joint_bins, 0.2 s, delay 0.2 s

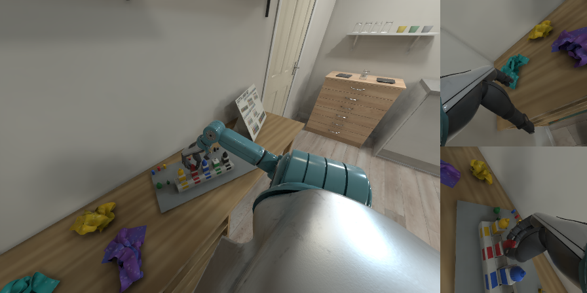R joints 7 48 12 108 56 -74 -7, 456 -423 887, -1 0 -100, 97 24 -1, 18, tips 15 30 124, 24 63 125, 6 63 125. L joints 12 9 -17 144 0 -114 19, 373 179 914, -6 0 -100, -100 0 6, 96, tips 15 12 123, 21 -106 124, 4 -106 125. Torso joints 302. Base. Head -60 38. Camera 113 -75 1370, 39 -68 -61, -87 -50 0

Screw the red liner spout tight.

145 105 112 135 64 85 193 9 128 128 128 128 128 128 128 128 128 128 128 128 128 128 128 128 255 128 128 128 128 128 128 128 128 128 128 128 128 128 128 128
